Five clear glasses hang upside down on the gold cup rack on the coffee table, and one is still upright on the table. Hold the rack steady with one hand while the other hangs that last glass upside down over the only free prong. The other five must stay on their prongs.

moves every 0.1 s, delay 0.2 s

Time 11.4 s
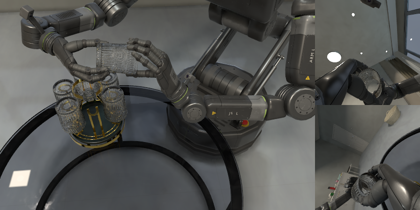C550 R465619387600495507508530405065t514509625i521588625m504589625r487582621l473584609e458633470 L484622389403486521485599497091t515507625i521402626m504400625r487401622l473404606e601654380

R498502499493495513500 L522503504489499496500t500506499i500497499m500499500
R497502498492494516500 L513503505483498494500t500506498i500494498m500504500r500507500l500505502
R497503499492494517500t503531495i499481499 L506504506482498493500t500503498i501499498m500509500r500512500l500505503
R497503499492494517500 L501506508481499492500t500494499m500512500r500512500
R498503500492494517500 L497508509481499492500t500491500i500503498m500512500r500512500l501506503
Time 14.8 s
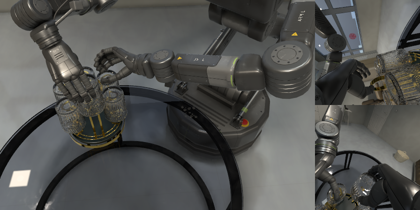C550 R451639379519598511550500413065t515509625i521588625m504589625r488582621l473584609e453616462 L458652404415549480528511405029t515476625i521431626m504431625r487430622l472428609e570603358

hold
L498500500
L495502499
L492504498500499500500
L490506497t500497500i500504500m500503500r500503500l500503500
L491505499t500495500i500506500m500505500r500505500l500505500
L493504499t500495500i500506500m500505500r500505500l500505500
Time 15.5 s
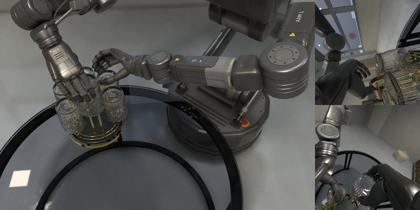C550 R451639380519598511550500413065t515509625i521588625m504589625r488582621l473584609e453616462 L456653404415549480528510405029t515476625i521431626m504431625r487430622l472428609e568604359

Lt500495500i500506500m500505500r500505500l500505500
Lt500495500i500506500m500505500r500505500l500505500
Lt500496500i500506500m500505500r500505500l500505500
Lt500495500i500506500m500505500r500506500l500505500
Lt500495500i500502500m500505500r500506500l500505500
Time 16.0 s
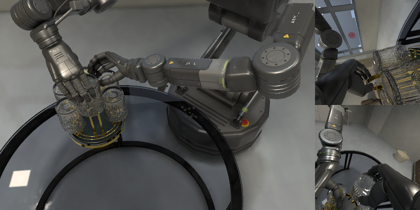C550 R451639379519598511550500413065t515509625i521588625m504589625r488582621l473584609e453616462 L452656403415549480529511405015t515469625i521439626m504438626r487437622l472435609e566606361

Lt500497499i500504499m500501499r500507500l500507500
Lt501492497i500506497m500502498l500506500
Rt500528496 Lt501487495i499509497m500503498
Lt501486495i499509496m500504498
L501499500i499510497r500501500
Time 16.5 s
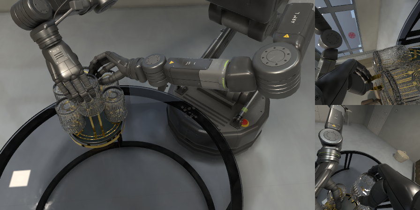C550 R451639380519598511550500413065t515509625i521588625m504589625r488582621l473584609e453616462 L452656403415549480529511405010t515467625i521442626m504441626r487446622l472443609e566606361

Lm500505498
L501498500
Rt502529495
Rt502531495i499482499m500489499r500498500
Rt502532494
R502500500500500501500
R502503500
R502508501500500502500t502531495
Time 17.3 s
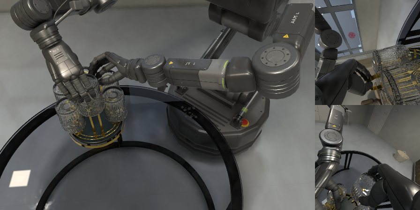C550 R451639380519598511550500413065t514509624i521588625m504589625r488582621l473584609e453616462 L452656403415549480529510405008t515465624i521443626m504441625r487448622l472446609e566606361

R502513501
R502517501t502529495
R502519500
R501521500t502528496i499483499
R501524501t502527496i499484499m501490499
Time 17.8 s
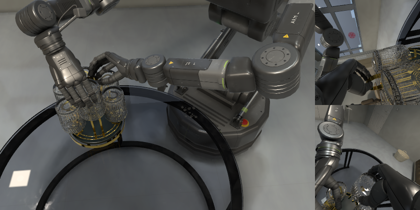C550 R451644380517598511550501413064t514509625i521588625m504589625r488582621l473584609e454619463 L452656403415549480529510405008t515465624i521443626m504441625r487448622l472446609e566606361

R501528502
R501529502r500499500
R501527502
R501523502
R500517501
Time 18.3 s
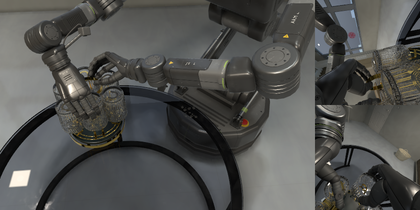C550 R451658380517598511550501413065t515509625i521588625m504589625r488582621l473584609e456625465 L452656403415549480529510405008t515465624i521443626m504441625r487448622l472446609e566606361

R501512501
R501507500
R501503500
R501501500
hold
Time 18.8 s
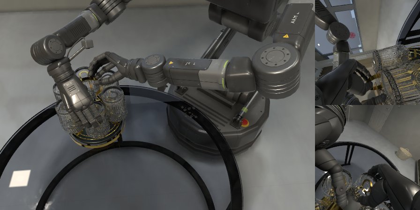C550 R451669380517598511550501413065t515509625i521588625m504589625r487582622l473584609e458628465 L452656403415549480529510405008t515465624i521443626m504441625r487448622l472446609e566606361

hold
hold
Rt501521498i499488500m500492499 L501498500500500499500
Rt500507500i500496500m500497500
Rt500499500i500501500m500501500r500501500
Rt500499500m500502500r500502500l500502500
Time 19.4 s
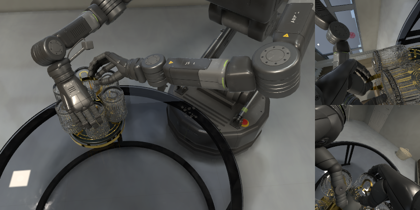C550 R451670380517598511550501413065t515509625i521589625m504589625r487582622l473584609e458628465 L452656403415549480529510405008t515465624i521443626m504441625r487448622l472446609e566606361

Rt500499500i500502500m500502500r500503500
Rt500498500i500502500m500503500r500503500l500503500
Rt500494500i500506500m500505500r500507500l501503500
Rt500487499i500511500m500510500r500513500l500512496
Rt500490500i500508500m500508500r500512500
Ri500502500m500503500r500508500l499508497
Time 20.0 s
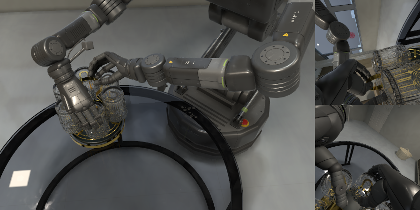C550 R451670380517598511550501413073t515505625i521593625m504593625r487586622l473588609e458628465 L452656403415549480529510405008t515465624i521443626m504441625r487448622l472446609e566605361

R501497501i500497500m500499500 Lt500491497i499508497m500503499
R501493501i500498500 Lt500497499i500503499m500501500
R501488500r500501500 Lt500501500i500499500m500499500r500499500l500499500
R501481500 Lt500501500i500499500r500498500l500498500
R501475500e494488498 Lt500502500i500498500m500498500r500497500l500497500
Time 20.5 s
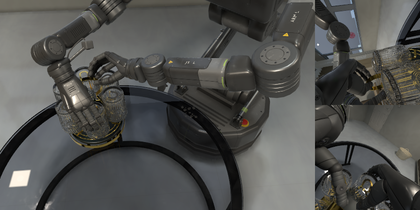C550 R451670380517598511550501413089t515495625i521598626m504599625r487598622l472598606e458628465 L452656403415549480529510405008t515465624i521443626m504441625r487448622l472446609e566605361

R502467497 L501499500t500502500i500498500m500497500r500497500l500497500
R503460493t500497500i500504500m500503500r500504500l500503498 L502499500t500505500i500493499m500494500r500493500l500493500
R504456486t500493499i500505500m500508500r500507500l500506497 L505497501t500511500i500487499m500489500r500487500l500486500
R504456481i500506499 L510494503t500515500i500484499m500487500r500484500l499482500
R504462482r500504500 L518488505m500489500l498483500
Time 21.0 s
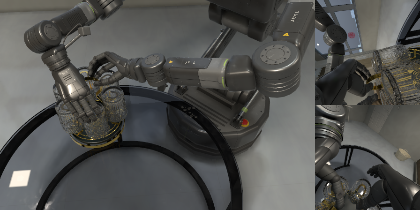C550 R451655379517598511550501413090t515494625i521599626m504599626r487600622l472599605e455622464 L452656403415549480529510405016t515469624i521439626m504437625r487444622l472442609e566605361

R504472488i500503499 L525483508t500499500i500501500m500501500r500495500l501497500
R503485495 L531477513t500501500i500499500m500499500r500494500l501497500
R501494499 L533475517t500506500i500494500m500494500r500489500l502493500
L529478517t500514500i500486500m500486500r500484500l501486500
L521483512t500517500i500484500m500483500r500483500l500484498
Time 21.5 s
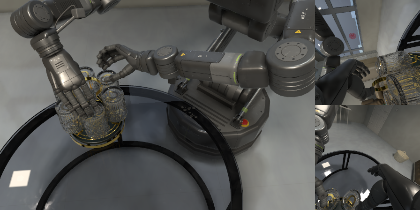C550 R452639372517598511550501413096t515488623i521606624m504607626r487607622l472605602e457612455 L462650406415549480529510405038t515479624i521427625m504427625r487428622l472425609e572599357

L512490507500501500500t500518500i500484500m500482500r500483499l500486496
Lt500518500i500483500m500482500r500486499l500489495
Lt500515499i500486499m500485500r500488500l500492496
Ll500493496
Lr500495500
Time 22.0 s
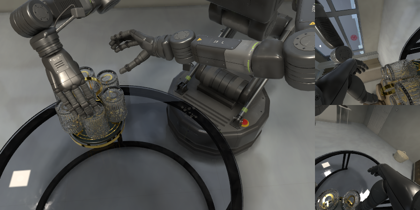C550 R452639371517598511550501413096t515488623i521606624m504607626r487607622l472605602e457612455 L471643412415549480528510405086t515504625i521403626m504402626r487403621l472403606e576592354

Lr500497500l499494497
hold
R501500501 L500499501
hold
hold
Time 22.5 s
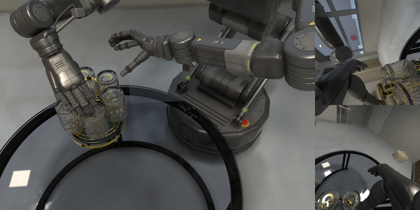C550 R452639371517598511550501413096t515488623i521606624m504607626r487607622l472605602e457612455 L471643412415549480528510405096t515512623i521396625m504393626r487394622l473398604e576592354

hold
R501498501
hold
hold
hold
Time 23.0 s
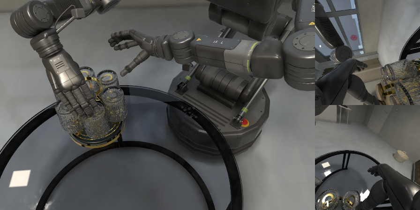C550 R452640371517598511550501413096t515488623i521606624m504607626r487607622l472605602e457612455 L471643412415549480528510405096t515512623i521396625m504393626r487393622l472396602e576592355

hold
hold
hold
hold
